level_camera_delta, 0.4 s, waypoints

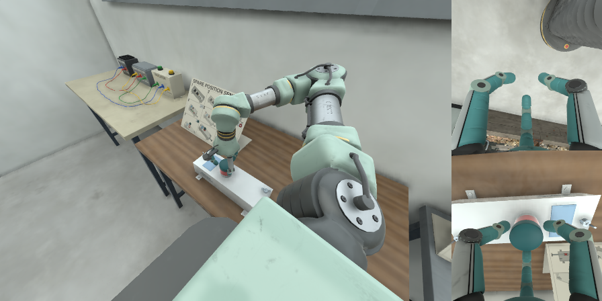R 3 467 377, 0 100 0, -29 0 96, 64, tips 0 -40 146, 35 20 146, -35 20 147. L -451 432 -116, 0 100 0, 99 0 14, 45, tips 0 31 147, 26 -15 147, -26 -16 146. Base. Head -46 46. Camera 592, 0 72 70, 100 0 0

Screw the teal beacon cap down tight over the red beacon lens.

R500500500500497500493t500505500i496498500m504497500 L500500500500500500501t500500500i500500500m500500500 B500500500
